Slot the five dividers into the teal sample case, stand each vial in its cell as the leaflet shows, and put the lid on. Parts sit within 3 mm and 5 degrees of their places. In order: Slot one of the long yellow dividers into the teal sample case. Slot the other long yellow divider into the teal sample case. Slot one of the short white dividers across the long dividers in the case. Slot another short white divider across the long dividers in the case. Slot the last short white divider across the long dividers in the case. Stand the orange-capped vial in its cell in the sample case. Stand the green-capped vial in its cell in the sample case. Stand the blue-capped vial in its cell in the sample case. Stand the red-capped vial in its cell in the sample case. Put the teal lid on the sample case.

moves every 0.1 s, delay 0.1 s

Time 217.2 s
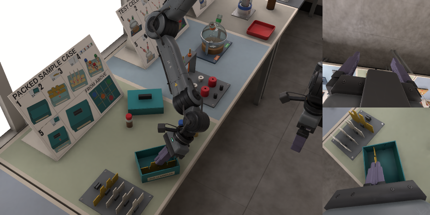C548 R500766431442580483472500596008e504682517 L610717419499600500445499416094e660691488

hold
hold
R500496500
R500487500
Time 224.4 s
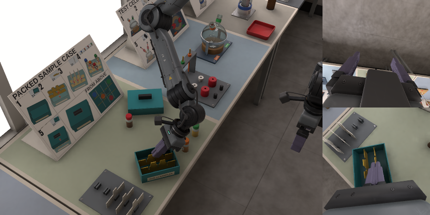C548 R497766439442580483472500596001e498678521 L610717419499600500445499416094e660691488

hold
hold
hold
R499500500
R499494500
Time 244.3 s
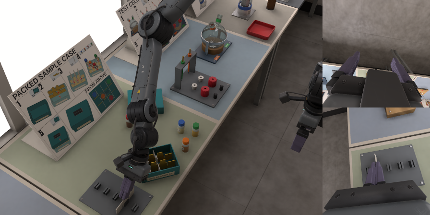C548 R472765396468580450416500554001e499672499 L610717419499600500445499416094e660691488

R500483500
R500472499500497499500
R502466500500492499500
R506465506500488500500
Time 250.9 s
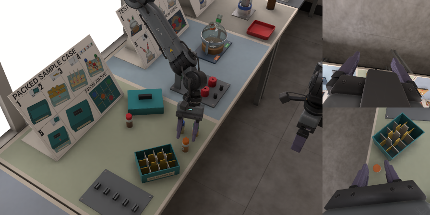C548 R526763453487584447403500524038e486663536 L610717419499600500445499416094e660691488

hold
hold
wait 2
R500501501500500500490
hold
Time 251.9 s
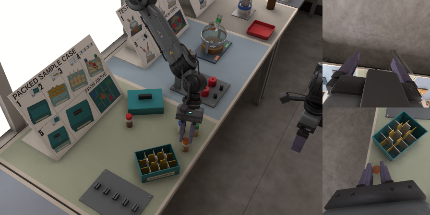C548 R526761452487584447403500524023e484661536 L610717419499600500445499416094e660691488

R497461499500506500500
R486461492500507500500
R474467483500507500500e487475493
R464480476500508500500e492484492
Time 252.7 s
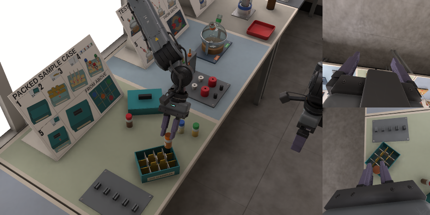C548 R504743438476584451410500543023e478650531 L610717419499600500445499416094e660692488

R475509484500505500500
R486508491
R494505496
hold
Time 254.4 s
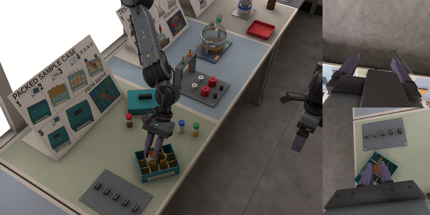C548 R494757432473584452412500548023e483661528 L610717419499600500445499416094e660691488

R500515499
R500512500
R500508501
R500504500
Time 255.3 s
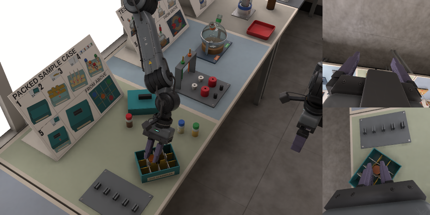C548 R494763432473583452412500548023e486664528 L610717419499600500445499416094e660692488

hold
hold
R500495501500500500514
R501485501
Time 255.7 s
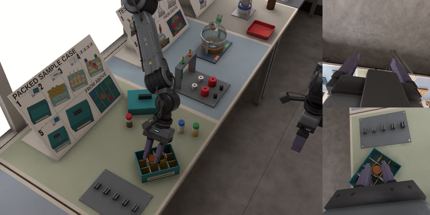C548 R494762432473583452412500548031e485664528 L610717419499600500445499416094e660692488

R507477507501498500500
R518475518501496500500
R528481527500495500500
R534491533500494499500
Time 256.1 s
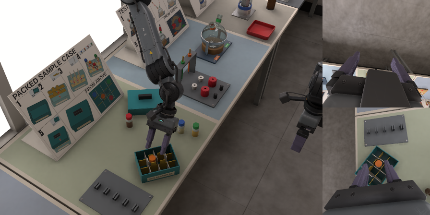C548 R501753439476584451410499544046e480655531 L610717419499600500445499416094e660691488

R536498536501493499500
R537500537501493500500
R537501536500494500500
R537501536500494500500
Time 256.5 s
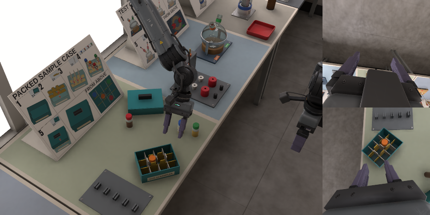C548 R517752454481584450406500535046e479651536 L610717419499600500445499416094e660691488

R536502536500494500500
R535505535500494500500e510515517
R531508530501495500500e513519518
R524512523501496500500e514518514
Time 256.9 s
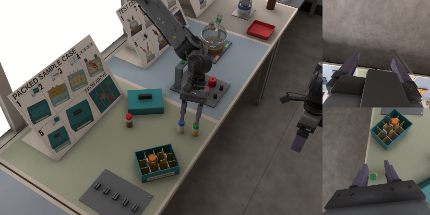C548 R533754470486585449404500526046e483657542 L610717419499600500445499416094e660692488

R516512515500497500500e511514509
R508508508
R503504503
hold
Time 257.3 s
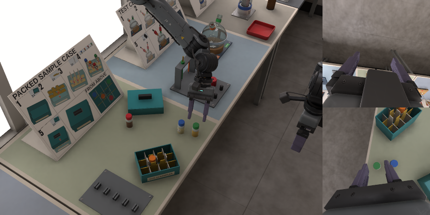C548 R537758474487585449403500524046e486661545 L610717419499600500445499416094e660691488

hold
hold
R499504497
R499509495
R499513494
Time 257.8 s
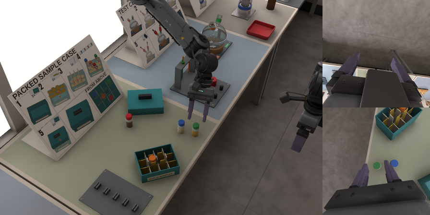C548 R537759473487585449403499524046e487662545 L610717419499600500445499416094e660691488

R499515494500500500470
R499512495
R499508496
hold
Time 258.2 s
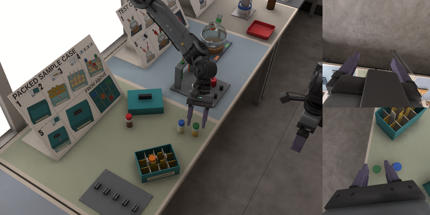C548 R537764471487585449403500524046e489665544 L610717419499600500445499416094e660691488

hold
R500500500
hold
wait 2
R500492500500501500490
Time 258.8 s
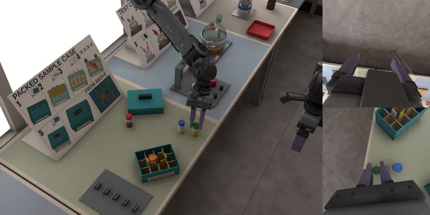C548 R536765470487585449403499524024e489666544 L610717419499600500445499416094e660691488

R500481500
R499469500500503500500
R497461498500505500500
R488461489500507500500
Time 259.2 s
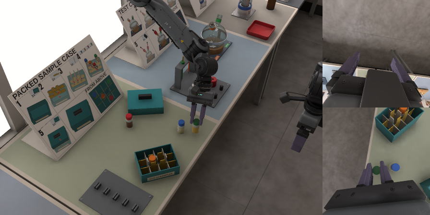C548 R536755470485585449404500527024e485660543 L610717419499600500445499416094e660691488

R477468479500508500500
R468482469499508500500
R463494465500507500500
R462499465500508500500
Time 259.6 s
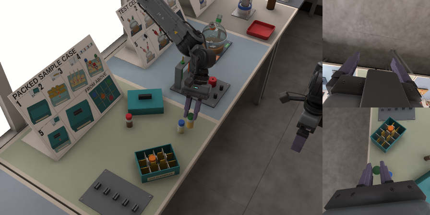C548 R525744460480584450407500538024e478650537 L610717419499600500445499416094e660692488

R463500467500508500500
R470504473501506499500
R477506479501504500500
R487506487500502500500
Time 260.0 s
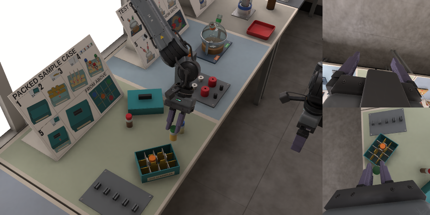C548 R510745447475585453412500547024e479652534 L610717419499600500445499416094e660691488

R495504495
R498502499
hold
hold
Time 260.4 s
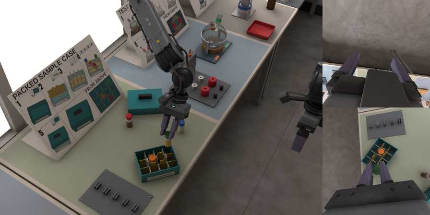C548 R508746444475585453412500548024e479653534 L610717419499600500445499416094e660691488

hold
R501504501
R501508500
R500512500
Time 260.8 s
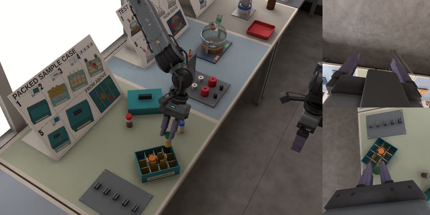C548 R508748444475585453412500548024e480654534 L610717419499600500445499416094e660691488

R500514500
R500516500
R500516500
R500516500
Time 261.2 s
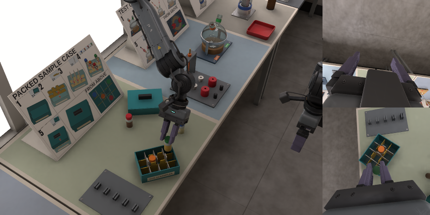C548 R508755444475585453412500548024e482658534 L610717419499600500445499416094e660691488

R500516500
R500516500
R500515500
R500513500
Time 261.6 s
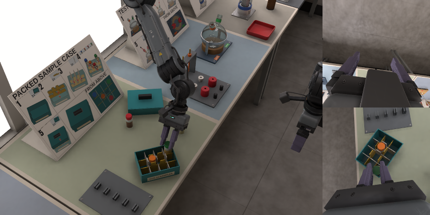C548 R508762444475585453412500548024e485663534 L610717419499600500445499416094e660691488

R500509500
R500505500
R500501500
hold
hold
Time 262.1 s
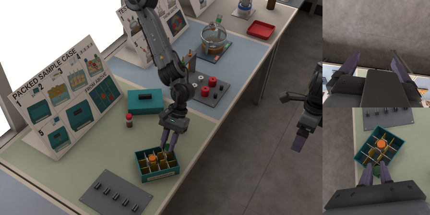C548 R508764444475585453412500548024e486664534 L610717419499600500445499416094e660691488

R500501500500500500510
R500501500500500500508
hold
hold
hold
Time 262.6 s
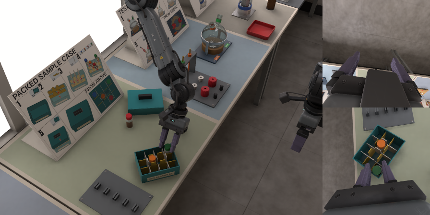C548 R508764444475585453412500548034e486664534 L610717419499600500445499416094e660692488

hold
R500494500500500500515
R500484500
R503477508
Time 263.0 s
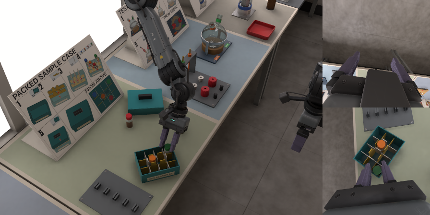C548 R508761444475585453412500548032e485662534 L610717419499600500445499416094e660691488

R509475521e488479510
R516480533
R520491542
R521499544
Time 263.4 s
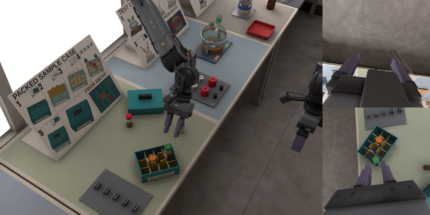C548 R514753457475585453412500548032e480653538 L610717419499600500445499416094e660692488

R521504544
R519507540
R515510531
R510510520
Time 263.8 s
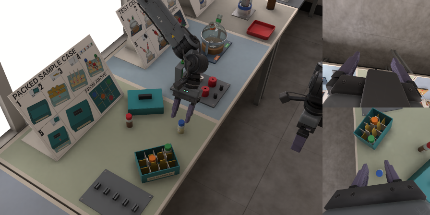C548 R522756474475585454412500548047e482655543 L610717419499600500445499416094e660692488

R505507510
R501504504
hold
R500500500
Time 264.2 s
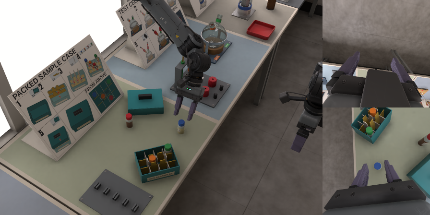C548 R524758477475585453412500548047e483657545 L610717419499600500445499416094e660692488

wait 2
R499505498
R497510497
R497513495
R497514495500500500470
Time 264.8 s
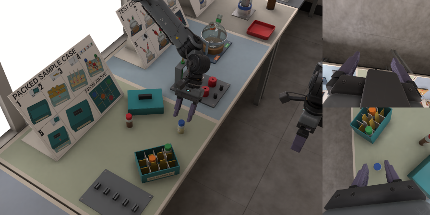C548 R523760476475585453412500548047e484659545 L610717419499600500445499416094e660692488

R498512496
R499508498
R499504499
hold
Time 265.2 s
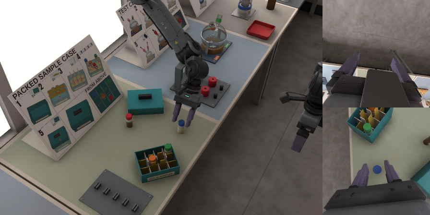C548 R522765475475585453412500548040e486661545 L610717419499600500445499416094e660692488

hold
hold
hold
hold
R500490500500500500490
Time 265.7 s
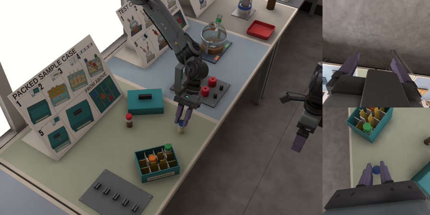C548 R522765475475585453412500548024e486661545 L610717419499600500445499416094e660692488

R500480500
R499467499
R497458497
R486461487
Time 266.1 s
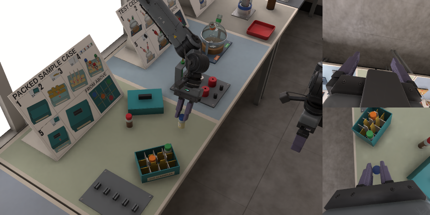C548 R522752474475585453412500548024e480652542 L610717419499600500445499416094e660692488

R474471474
R465485466
R462495463
R461499462
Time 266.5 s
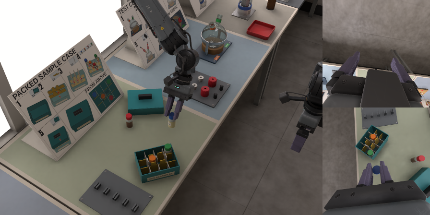C548 R508744461475585453412500548024e473637533 L610717419499600500445499416094e660692488

R460500462
R460500463
R463501465
R470503470
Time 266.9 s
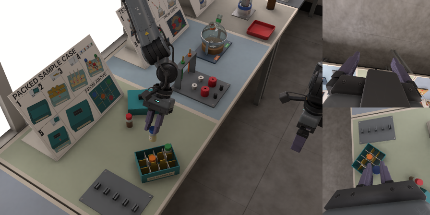C548 R490744444475585453412500548024e473638530 L610717419499600500445499416094e660692488

R477505477
R486506487
R494504494
R499502498
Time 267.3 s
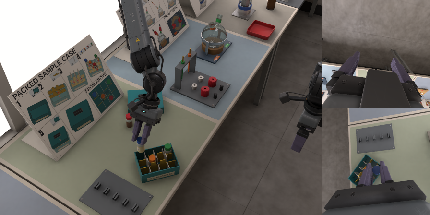C548 R484746437475585453412500548024e475643529 L610717419499600500445499416094e660692488

hold
R500500500
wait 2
R500503500
R500508500
R500512501
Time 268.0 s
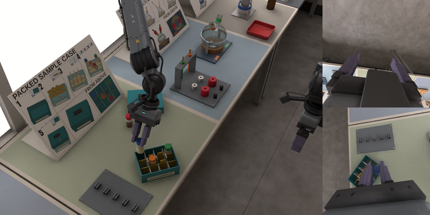C548 R483747437475585453412500548024e475645529 L610717419499600500445499416094e660692488

R500515501
R500516500
R500516500
R500516500
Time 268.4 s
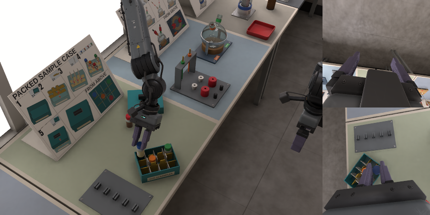C548 R484754437475585453412500548024e478650529 L610717419499600500445499416094e660692488

R500516500
R500516500
R500516500
R500513500
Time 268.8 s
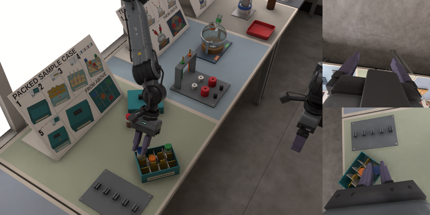C548 R483761438475585453412500548024e481656529 L610717419499600500445499416094e660692488

R500509500
hold
hold
hold
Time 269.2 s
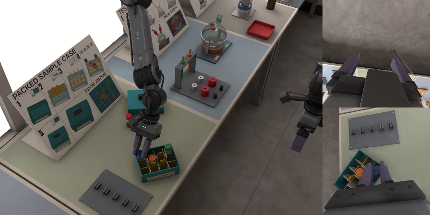C548 R484764437475585453412500548024e482658529 L610717419499600500445499416094e660692488

R500501500500500500510
R500501500500500500507
hold
hold
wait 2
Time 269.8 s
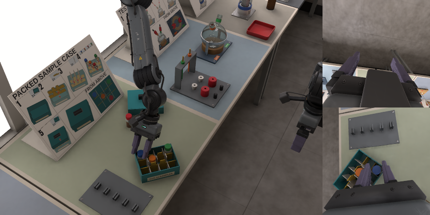C548 R483765437475585453412500548033e482658529 L610717419499600500445499416094e660692488

R500498500500501500515
R500488500
R499478503500502500500
R494473516500508501500
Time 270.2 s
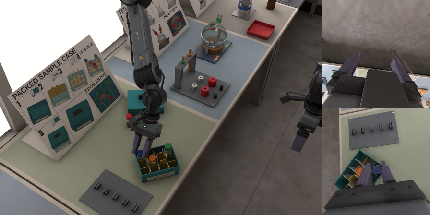C548 R484761438474585454413500549036e480654530 L610717419499600500445499416094e660692488

R491474530500515501500e487470511
R490484542500518500500
R489494547499519500500
R488499549499519501500
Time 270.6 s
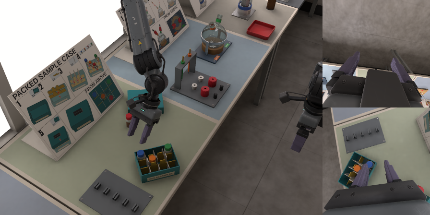C548 R480752452464584460426500567046e474641534 L610717419499600500445499416094e660692488

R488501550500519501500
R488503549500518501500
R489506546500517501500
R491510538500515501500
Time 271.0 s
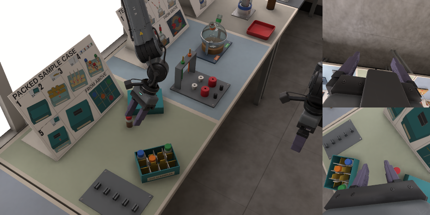C548 R475753474453583471447500585046e472633534 L610717419499600500445499416094e660692488

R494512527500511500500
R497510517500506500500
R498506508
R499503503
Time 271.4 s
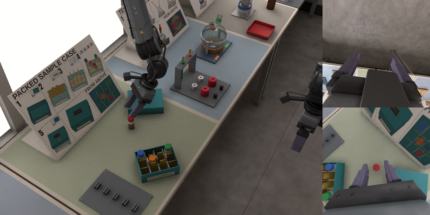C548 R472757484449583478460500592046e473635536 L610717419499600500445499416094e660692488

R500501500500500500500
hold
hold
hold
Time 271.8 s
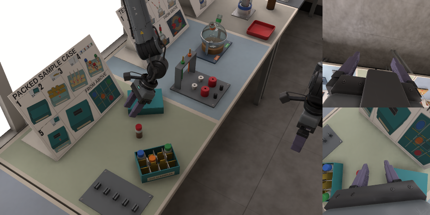C548 R472758484449583478460500592046e473635536 L610717419499600500445499416094e660692488

R500499500
R502495498500499500500
R505491494500497500500
R511492485500493500500
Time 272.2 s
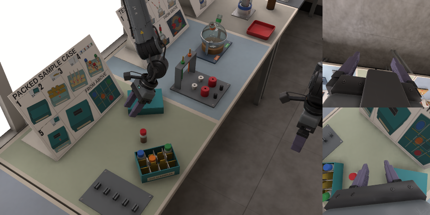C548 R473756484449583477459500591046e472633535 L610717419499600500445499416094e660692488

R519496476500490500500
R524501471500489500500
R524504470500489500500
R519506475500490500500
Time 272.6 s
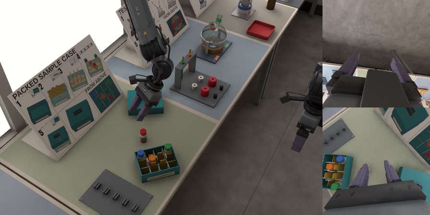C548 R481755473453583470446500584046e475640537 L610717419499600500445499416094e660692488

R514506481500492500500
R509505489500495500500
R505503495
hold
